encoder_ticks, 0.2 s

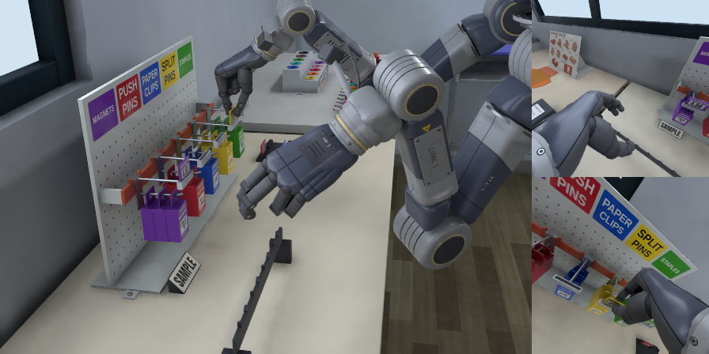R joints -3 57 -26 80 2 -94 31, 627 -56 1020, 10 -1 -99, 99 -7 10, 0, tips 15 36 125, 16 52 126, 6 45 63, -10 43 56, -22 42 51. L joints 12 33 29 124 6 -108 25, 452 370 1033, 45 -35 -82, -62 -79 0, 59, tips 15 -10 124, 24 -84 125, 6 -84 126, -10 -40 66, -22 -39 59. Torso joints 570. Base. Camera 283 1089 1388, 22 -89 -40, -97 -22 -3
2010,2693,1751,2953,2068,978,2399,0,15,36,125,16,52,126,6,45,63,-10,43,56,-22,42,51,2185,2420,2380,3457,2122,817,2331,59,15,-10,124,24,-84,125,6,-84,126,-10,-40,66,-22,-39,59,570,0,0,2048

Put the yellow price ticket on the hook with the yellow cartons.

2010,2693,1751,2953,2068,978,2399,2,15,32,124,15,57,127,6,45,63,-11,43,56,-21,41,51,2185,2420,2380,3457,2122,817,2331,59,15,-9,124,24,-83,125,6,-84,126,-10,-40,66,-21,-39,59,570,0,0,2048
